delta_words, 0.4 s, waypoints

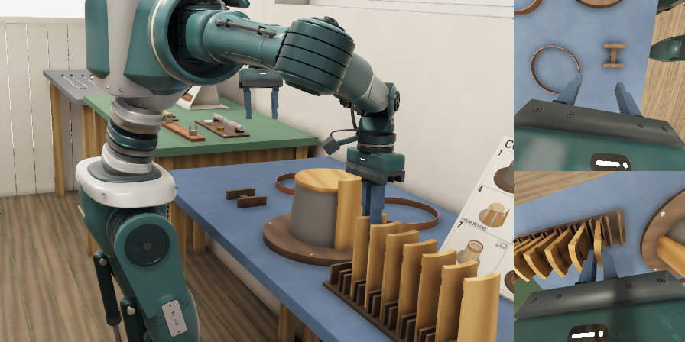R 223 372 1030, 4 100 -7, -44 8 90, 12. L 27 307 1617, 7 97 -24, -97 1 -25, 61. Base. Camera 1330, 1 28 96, 100 -4 0

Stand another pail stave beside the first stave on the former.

R right 3 up 51 away 7 ccw 2 close 12
